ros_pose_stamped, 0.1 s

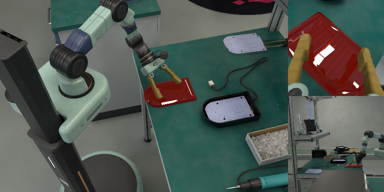R 309 -204 32, -18 -78 -60, -97 23 0, 90. Camera -340 -560 908, 51 37 -78, 54 -84 -4
pose: {position: {x: 0.3091, y: -0.2037, z: 0.0324}, orientation: {x: 0.556, y: -0.701, z: 0.278, w: 0.349}}
gripper: {position: 0.0901}

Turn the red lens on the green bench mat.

pose: {position: {x: 0.3133, y: -0.1669, z: 0.0294}, orientation: {x: 0.558, y: -0.702, z: 0.274, w: 0.348}}
gripper: {position: 0.0900}
